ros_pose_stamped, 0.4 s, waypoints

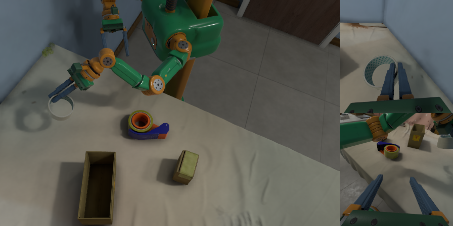R 317 89 129, 13 84 -53, 99 -15 0, 72. L 593 244 175, 85 6 -52, 26 -91 32, 8. Camera 563 816 1014, -33 -39 -86, -90 41 15
right_pose: {position: {x: 0.3172, y: 0.0891, z: 0.1287}, orientation: {x: -0.664, y: -0.569, z: -0.367, w: 0.316}}
right_gripper: {position: 0.0720}
left_pose: {position: {x: 0.5935, y: 0.2439, z: 0.1748}, orientation: {x: 0.850, y: 0.197, z: 0.483, w: 0.076}}
left_gripper: {position: 0.0079}

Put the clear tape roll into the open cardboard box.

right_pose: {position: {x: 0.3171, y: 0.0890, z: 0.1288}, orientation: {x: -0.664, y: -0.569, z: -0.367, w: 0.316}}
left_pose: {position: {x: 0.5724, y: 0.3366, z: 0.2176}, orientation: {x: 0.738, y: 0.447, z: 0.494, w: 0.109}}
left_gripper: {position: 0.0000}
